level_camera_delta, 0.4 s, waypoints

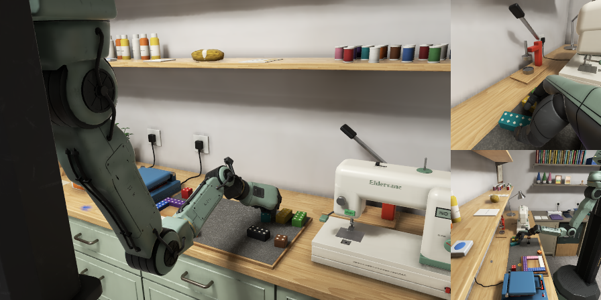R 118 570 1180, 12 75 65, 99 -2 -16, 26, tips 19 25 149, 19 87 150, 8 52 89, -13 48 79. Base. Camera 632, -1 29 96, 100 4 0

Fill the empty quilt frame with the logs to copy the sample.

R503519514500500500492t500506500i501493500m500500500r500500500 B500500500
